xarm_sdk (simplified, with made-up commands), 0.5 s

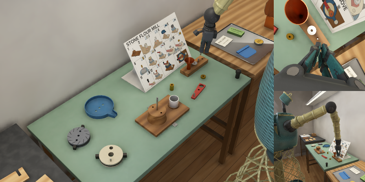R 648 -486 109, 8 0 -100, 46 -89 4, 7. Base. Camera 14 1030 1299, 44 -58 -69, -82 -58 -3
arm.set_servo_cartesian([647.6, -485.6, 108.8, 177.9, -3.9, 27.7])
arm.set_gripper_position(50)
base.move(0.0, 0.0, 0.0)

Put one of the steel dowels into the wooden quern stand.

arm.set_servo_cartesian([654.7, -377.9, 162.9, 167.2, -9.3, 52.4])
arm.set_gripper_position(0)
